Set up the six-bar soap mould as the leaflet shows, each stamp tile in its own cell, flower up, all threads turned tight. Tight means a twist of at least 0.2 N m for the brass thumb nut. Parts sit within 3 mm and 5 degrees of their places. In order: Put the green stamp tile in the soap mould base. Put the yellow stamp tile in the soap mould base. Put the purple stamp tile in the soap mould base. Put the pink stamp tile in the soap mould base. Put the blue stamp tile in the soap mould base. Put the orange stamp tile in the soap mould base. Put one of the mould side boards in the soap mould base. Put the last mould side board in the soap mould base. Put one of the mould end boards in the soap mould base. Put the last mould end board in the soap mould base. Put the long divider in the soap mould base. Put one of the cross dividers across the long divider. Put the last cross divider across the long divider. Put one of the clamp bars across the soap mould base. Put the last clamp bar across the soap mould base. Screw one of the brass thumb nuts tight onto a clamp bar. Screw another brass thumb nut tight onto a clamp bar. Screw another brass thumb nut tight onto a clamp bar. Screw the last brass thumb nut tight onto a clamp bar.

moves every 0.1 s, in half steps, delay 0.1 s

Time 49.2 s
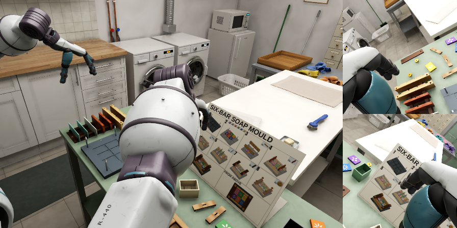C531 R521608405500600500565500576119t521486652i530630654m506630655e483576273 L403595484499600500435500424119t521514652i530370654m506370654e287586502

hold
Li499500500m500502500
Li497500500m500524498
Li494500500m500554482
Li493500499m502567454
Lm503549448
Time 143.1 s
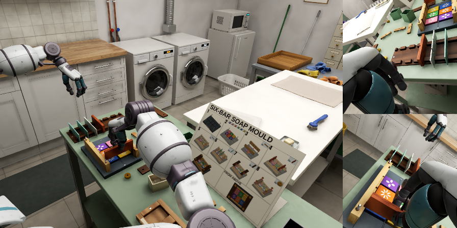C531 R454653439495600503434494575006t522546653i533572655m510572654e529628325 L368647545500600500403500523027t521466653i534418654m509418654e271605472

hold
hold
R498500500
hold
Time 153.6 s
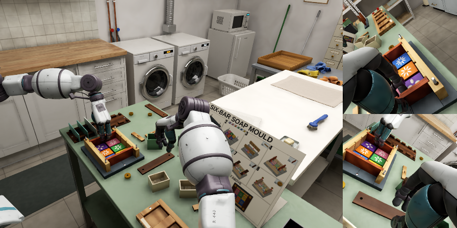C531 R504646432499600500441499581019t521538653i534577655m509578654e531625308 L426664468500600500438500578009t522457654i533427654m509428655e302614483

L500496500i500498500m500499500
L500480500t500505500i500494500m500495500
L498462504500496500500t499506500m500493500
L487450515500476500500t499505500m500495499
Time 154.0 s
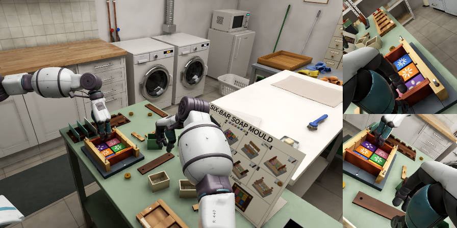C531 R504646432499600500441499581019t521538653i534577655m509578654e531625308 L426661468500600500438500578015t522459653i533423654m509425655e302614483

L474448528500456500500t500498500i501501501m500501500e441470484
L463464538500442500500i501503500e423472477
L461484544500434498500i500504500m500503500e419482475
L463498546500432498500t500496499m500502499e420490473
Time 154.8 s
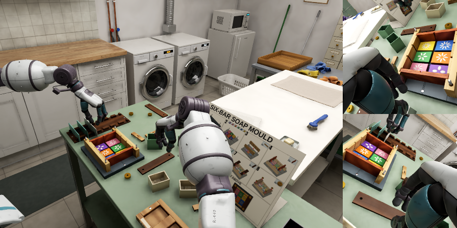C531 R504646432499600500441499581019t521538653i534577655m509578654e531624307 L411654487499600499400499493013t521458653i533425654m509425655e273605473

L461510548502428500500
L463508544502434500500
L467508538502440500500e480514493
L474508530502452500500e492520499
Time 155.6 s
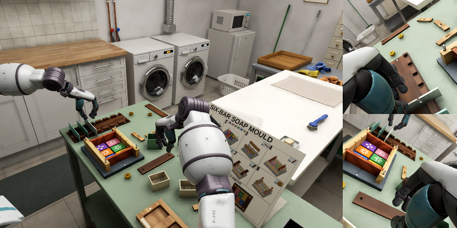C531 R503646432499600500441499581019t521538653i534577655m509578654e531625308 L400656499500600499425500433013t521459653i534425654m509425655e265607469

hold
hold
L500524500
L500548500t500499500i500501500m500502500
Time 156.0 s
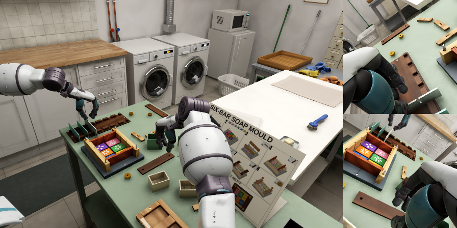C531 R503646432499600500441499581019t521538653i534577655m509578654e531625308 L400658499500600500425500434013t521459653i534425654m509425655e266607469

L500554502t500496500i500505500m500506500
L500544502
L500526500t500496500i500505500m500506500
L500508498t500496500i500505500m500506500
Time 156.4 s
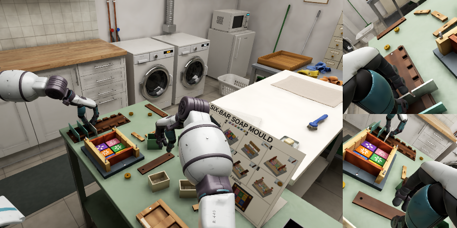C531 R503646432499600500441499581019t521538653i534577655m509578654e531625308 L400667499499600499425499434005t522455653i534430655m509431655e266610470

Lt500496500i500505500
Lt500500499i500501500m500501499
Lt500495498i499501499m499503498
Lt501490497i499503498m499505497
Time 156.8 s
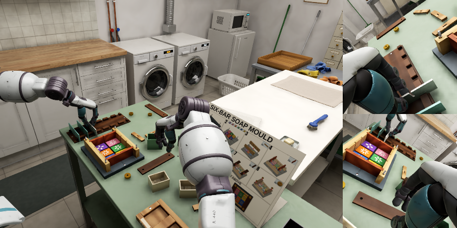C531 R503646432499600500441499581019t521538653i534577655m509578654e531625308 L400667499500600500425499434001t522455653i534433655m509433655e266611470

Lt501487496i499504498m499506497
hold
L500496500i499505498m499507496
L500478500
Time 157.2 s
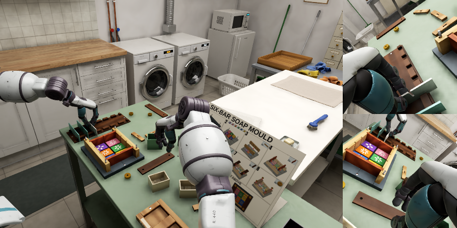C531 R504646432499600500441499581019t521538653i534577655m509578654e531625308 L400667499500600500425499434000t521452652i533433654m509433655e266611470

L502458498
L513438483m500507497e510468501
L528430466
L552442441
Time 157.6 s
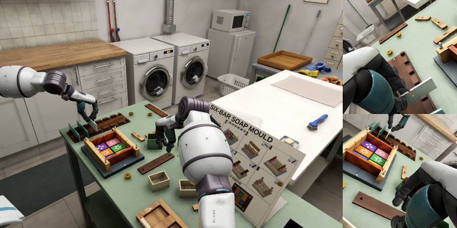C531 R503646432499600500441499581019t521538653i534577655m509578654e531625308 L403655495500600500425500434000t522452652i533433654m509434654e268605470

L569464422e569460522
L580478411e581458525
L582482405e593460524
L582486403e599458520
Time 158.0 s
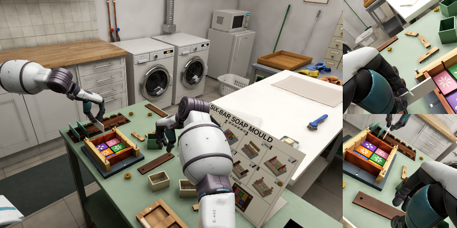C531 R504646432499600500441499581019t521538653i534577655m509578654e531624308 L417649480500600500425499434000t522452652i533433654m509434654e280599474

L580486405e603456515
L578490411500500500500e601464513
L567496420e594472508
L546514445e568486504
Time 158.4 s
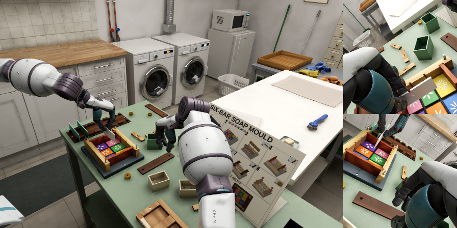C531 R504646432499600500441499581019t521538653i534577655m509578654e531625308 L435647459499600500425499433000t522452652i533433654m509434654e302590478

L524524473
L507520492
hold
hold
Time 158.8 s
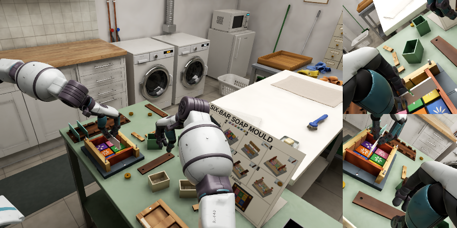C531 R503646432499600500441499581019t521538653i534577655m509578654e531625308 L439651454499600500425499433000t522452652i533433654m509434654e312589479

hold
L498504498502504496500
L496508498504508494500
L496510500
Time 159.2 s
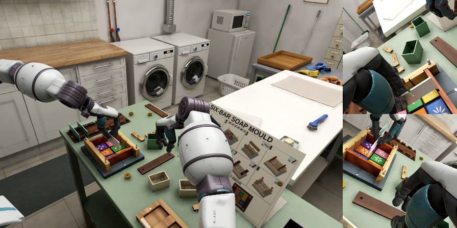C531 R504646432499600500441499581019t521538653i534577655m509578654e531625308 L439651454501600501424502435000t522452652i533433654m509434654e311589479

L498512500
L500514500
L502514500
L500512500
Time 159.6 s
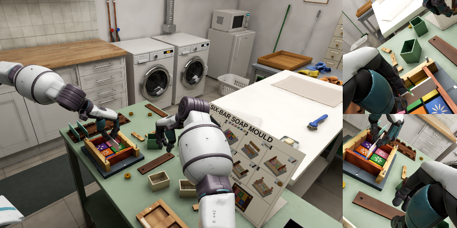C531 R504646432499600500441499581019t521538653i534577655m509578654e531625308 L439654454502600502423503436000t522452652i533433654m509434654e310592480

L500510500
L500506500
hold
hold
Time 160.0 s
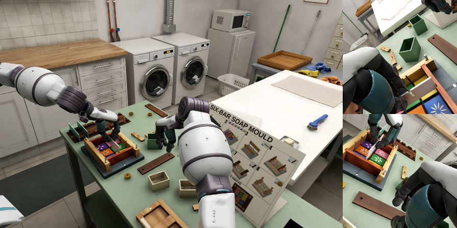C531 R503646432499600500441499581019t521538653i534577655m509578654e531625308 L439656454502600502423503436000t522452652i533433654m509434654e310593480

L500520500e500504502
L500540500500502500500e502512504
L502544500
L502536500
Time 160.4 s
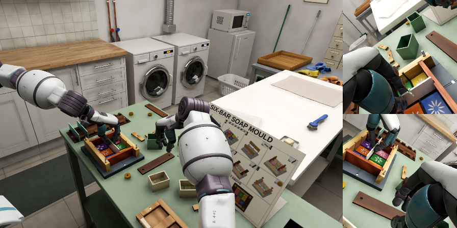C531 R503646432499600500441499581019t521538653i534577655m509578654e531625308 L439662454502600502423503437000t522452652i533433654m509434654e311595481

L500522500
hold
hold
hold
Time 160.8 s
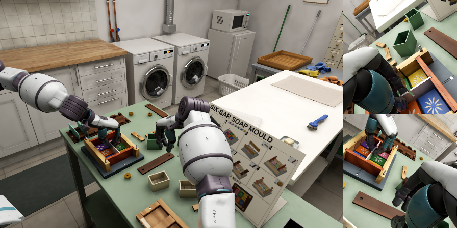C531 R503646432499600500441499581019t521538653i534577655m509578654e531625308 L439665454502600502423503437000t522452652i533433654m509434654e311597481

L500500500t500492498i499504499m499505498
Lt500497499i500501499m500502499
Lt500501500i500499500m500499500
L500500500
Lt500501500i500499500m500499500
L500496500i500499500m500499500
L498482502t500503500i500497500m500497500
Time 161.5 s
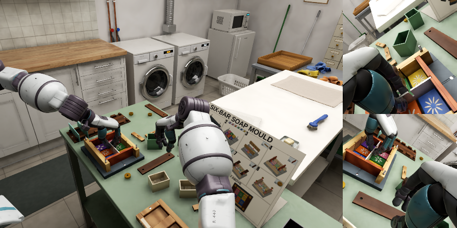C531 R503646432499600500441499581019t521538653i534577655m509578654e531625308 L439665454502600502423503437002t522454653i533431654m509433655e311597481

L491466509t500505500i500496500m500496500
L466462530t500504500m500496500e446490491
L437470552500498500500t500502500i500497500m500495500e415498484
L415484569e393516481
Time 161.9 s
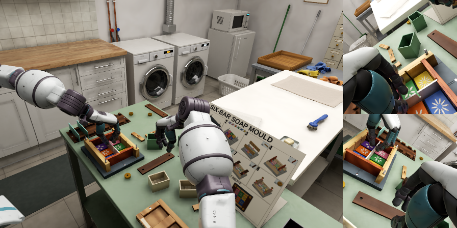C531 R504646432499600500441499581019t521538653i534577655m509578654e531625307 L436659457502600502422503437010t521458653i533428654m510429655e306595480

L409494578498498502500e387524477
L407500580498498502500e390528471
L409500578498498502500
L409498578500498502500
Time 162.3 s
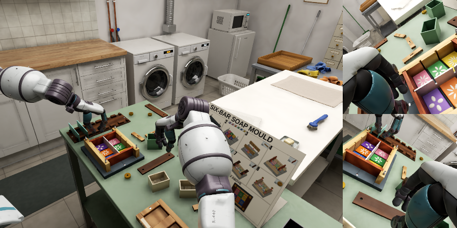C531 R503646432499600500441499581019t521538653i534577655m509578654e531625308 L417657473501600501424502436012t521458653i533426654m510425655e281600475

L407498578500496502500e412534462
L413498575e420526461
L424500565498498502500e438522466
L443500550e458518475
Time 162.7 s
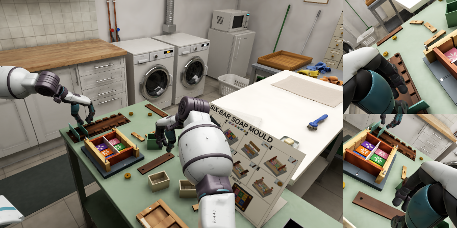C531 R503646432499600500441499581019t521538653i534577655m509578654e531625307 L397656489501600501425501434012t521458653i533426654m510425655e261607467

L462500534e471510482
L481498517e487504491
hold
hold
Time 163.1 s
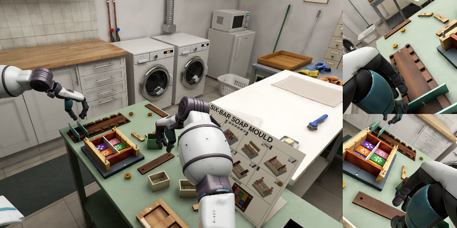C531 R503646432499600500441499581019t521538653i534577655m509578654e531625308 L387656497500600500425500434012t521458653i533426654m510425655e254610462

hold
L500526500
L500548500m500502500
L500554500t500496501i500503501m500506500
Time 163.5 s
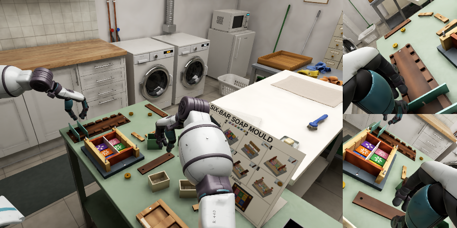C531 R504646432499600500441499581019t521538653i534577655m509578654e531625308 L388658497500600500425500434012t521458653i533426654m510425655e254611463

L502546500
L500528500t500496500i500505500m500506499
Lt500494500i500507500m500506500
Lt500494500i500506500
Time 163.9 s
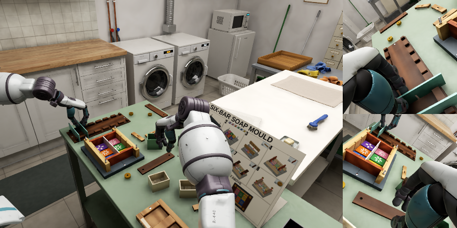C531 R504646432499600500441499581019t521538653i534577655m509578654e531625308 L388668497500600500425500434005t522455654i533429655m510431655e254614463

Lt500499500i500502500m499501500
Lt500495498i499502499m499502498
Lt501490496i499503498m499505497
Lt501487495i499505497m499506496
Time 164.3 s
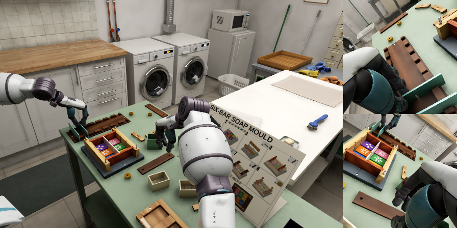C531 R503646432499600500441499581019t521538653i534577655m509578654e531625308 L388668497500600500425500434000t521453654i533433655m509433655e253614463

hold
L500496500t501487496i499507498m499508497
L502480498
L508458495500504500500e508482503
